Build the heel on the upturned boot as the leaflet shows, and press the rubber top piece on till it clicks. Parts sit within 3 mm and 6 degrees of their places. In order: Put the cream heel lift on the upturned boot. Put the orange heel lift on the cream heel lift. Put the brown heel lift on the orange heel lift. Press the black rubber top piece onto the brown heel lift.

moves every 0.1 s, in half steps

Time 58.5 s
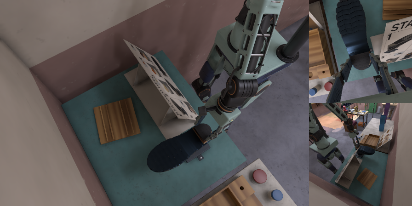C567 R539731319477596485446500584060e568600388

R502510501
R500510500
R500510500
R500510500e504502488
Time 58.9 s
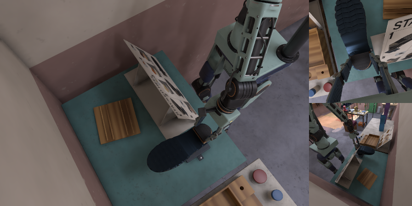C567 R539734319477596485447500585060e567600387

R500510500
R500512500
R500518500
hold
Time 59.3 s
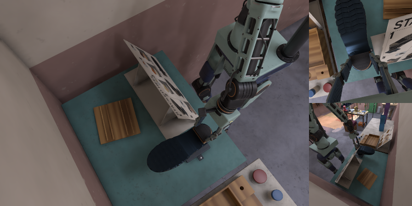C567 R539734319477596485446500584060e567600385

R500518500
hold
hold
R500512500
R500506500
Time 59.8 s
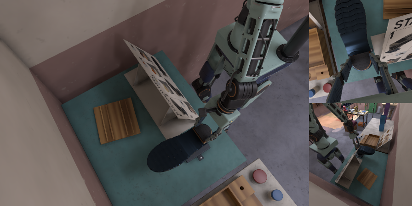C567 R539734319476596485446500584060e568600385

R500500500
R500494500
hold
R500492500
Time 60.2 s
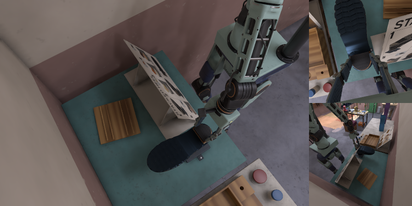C567 R539734319477596485446500584060e568600386

hold
hold
R500500500
hold
hold
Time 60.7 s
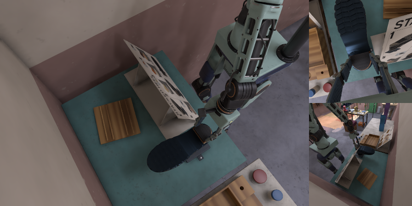C567 R539734319477596486446500584060e567600386

hold
hold
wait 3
R500500500500500500519
hold
